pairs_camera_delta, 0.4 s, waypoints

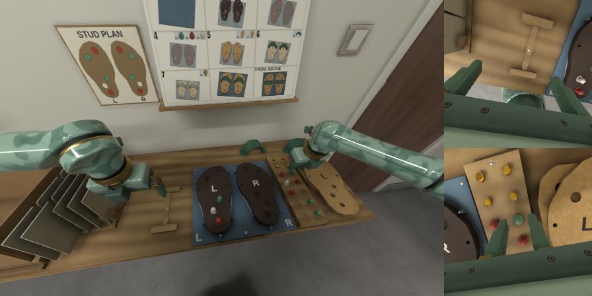R 292 77 586, -4 54 84, 99 -9 11, 32. L -222 130 405, -1 63 77, 99 -11 10, 110. Base. Head 0 43. Camera 508, 0 -74 -68

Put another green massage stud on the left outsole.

R: position x=-1 y=+19 z=+15 rotation rx=+0.0 ry=-0.3 rz=-0.4 | L: position x=+0 y=+0 z=+0 grip=+1 | base forward=+0 left=+0 turn_left=+0.0 | head pan=-0.1 tilt=+0.0
